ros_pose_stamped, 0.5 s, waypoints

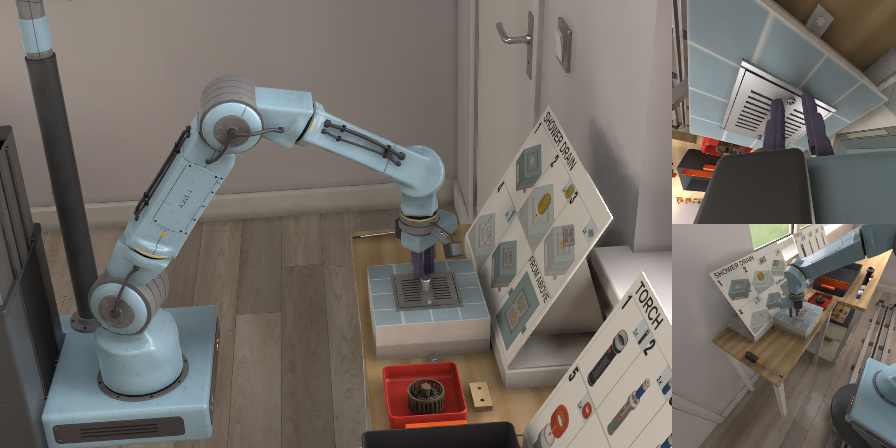R 570 -13 88, 0 0 -100, 73 69 0, 18. Base. Camera 404 -1583 1078, 1 87 -49, 100 -5 -5
pose: {position: {x: 0.5701, y: -0.0126, z: 0.0883}, orientation: {x: 0.396, y: 0.918, z: -0.001, w: 0.002}}
gripper: {position: 0.0183}
base: {forward: 0.0000, left: 0.0000, turn_left: 0.000}

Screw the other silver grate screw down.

pose: {position: {x: 0.5720, y: -0.0142, z: 0.0883}, orientation: {x: 0.232, y: 0.973, z: -0.001, w: 0.002}}
base: {forward: 0.0000, left: 0.0001, turn_left: 0.000}
